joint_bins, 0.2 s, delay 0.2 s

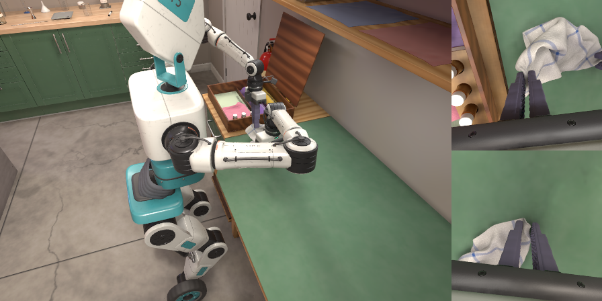R joints 95 29 -102 107 -89 80 -19, 414 -92 13, 1 0 -100, -99 -11 -1, 16. L joints 119 34 -123 106 117 -60 57, 437 106 74, -1 -20 -98, -3 -98 20, 7. Torso joints 278. Base. Camera -36 -818 812, 25 71 -66, 94 -34 -1

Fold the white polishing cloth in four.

128 127 128 128 128 128 128 17 128 128 128 128 128 128 128 10 128 128 128 128
